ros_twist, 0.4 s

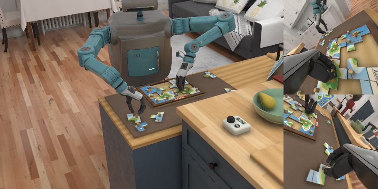R 690 -149 60, 0 0 -100, 34 94 0, 18, tips 15 30 125, 23 63 125, 6 63 125. L 486 147 44, 0 0 -100, -77 64 0, 5, tips 15 -36 124, 24 -56 126, 6 -55 125. Base. Camera 2191 -370 968, -87 15 -48, 20 98 -6

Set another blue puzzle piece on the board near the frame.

right_twist: {linear: {x: 0.000, y: 0.000, z: 0.000}, angular: {x: 0.00, y: 0.00, z: 0.00}}
right_gripper: {position: 0.018}
right_thumb: {thumb_x: 0.000, thumb_y: 0.000, thumb_z: 0.000}
right_index: {index_x: 0.000, index_y: 0.000, index_z: 0.000}
right_middle: {middle_x: 0.000, middle_y: 0.000, middle_z: 0.000}
left_twist: {linear: {x: 0.000, y: 0.000, z: 0.028}, angular: {x: 0.00, y: 0.00, z: 0.02}}
left_gripper: {position: 0.001}
left_thumb: {thumb_x: 0.002, thumb_y: -0.002, thumb_z: 0.001}
left_index: {index_x: 0.000, index_y: 0.000, index_z: 0.000}
left_middle: {middle_x: 0.000, middle_y: 0.000, middle_z: 0.000}
cmd_vel: {linear: {x: 0.000, y: 0.000}, angular: {z: 0.000}}
